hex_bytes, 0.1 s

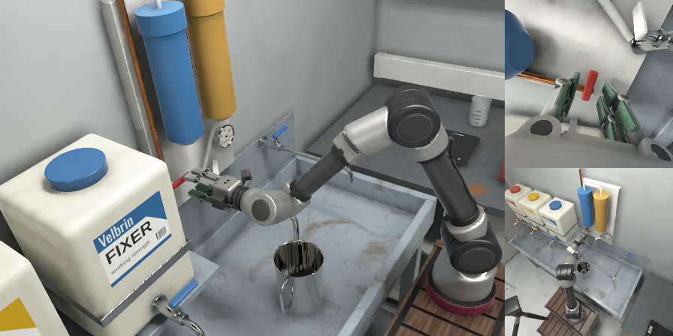R -229 769 1031, -80 6 59, 4 100 -4, 42. Camera 1975, -6 58 81, 100 10 0

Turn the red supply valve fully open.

80980987A800800800A09
